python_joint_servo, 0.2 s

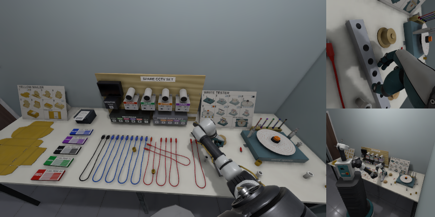R joints 7 35 82 7 -102 68, 317 -537 44, -37 18 -91, 9 -97 -23, 45, tips 15 17 124, 23 77 125, 7 77 125, -10 40 66, -21 39 60. Torso joints 423. Base. Camera 70 -45 738, 70 -35 -62, -45 -89 0
arm.servo_j([0.114, 0.618, 1.429, 0.125, -1.773, 1.186])
arm.gripper.move(0.045)
arm.move_thumb(0.015, 0.017, 0.124)
arm.move_index(0.023, 0.077, 0.125)
arm.move_middle(0.007, 0.077, 0.125)
arm.move_ring(-0.010, 0.040, 0.066)
arm.move_little(-0.021, 0.039, 0.060)
torso.move(0.423)
base.move(0.000, 0.000, 0.000)

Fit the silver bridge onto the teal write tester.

arm.servo_j([0.144, 0.642, 1.394, 0.210, -1.762, 1.006])
arm.move_thumb(0.015, 0.016, 0.124)
arm.move_middle(0.006, 0.077, 0.125)
